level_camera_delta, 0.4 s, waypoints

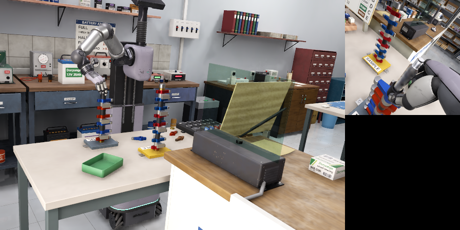R -304 320 1485, 25 93 28, 74 0 -67, 13, tips 12 22 105, 13 58 105, 5 37 56, -8 35 49. Base. Camera 586, 3 26 97, 100 -10 0

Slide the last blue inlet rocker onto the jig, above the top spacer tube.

R458473496501498499524t500483500i500515500m500500505r500498505
